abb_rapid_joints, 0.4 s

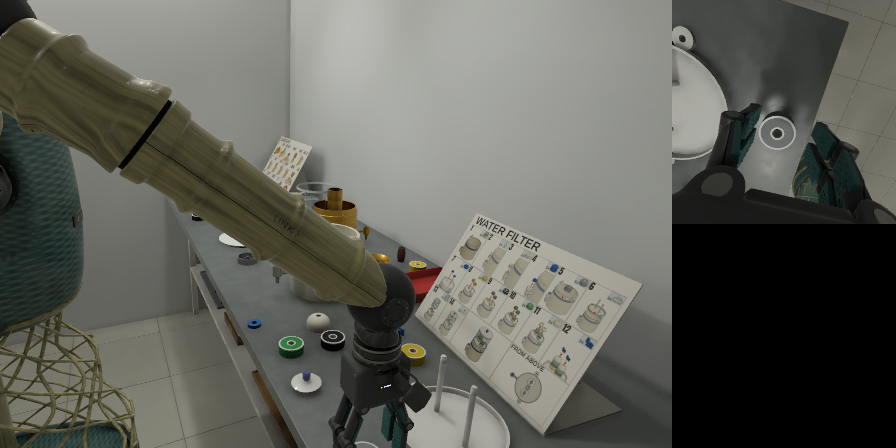R joints 138 49 6 92 -54 -51 86, 717 -597 73, 0 0 -100, -98 -20 0, 67. Torso joints 550. Base. Camera 535 -1061 557, 24 92 -31, 97 -24 4
MoveAbsJ [137.9,49.3,6.1,91.9,-53.7,-51.2,85.7], vmax, fine, tool0;
g_MoveTo 66.8;
Set_torso [550.0];
Set_base [0.0,0.0,0.0];

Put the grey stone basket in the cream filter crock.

MoveAbsJ [134.2,48.0,7.0,92.9,-54.4,-47.6,88.1], vmax, fine, tool0;
Set_torso [549.0];
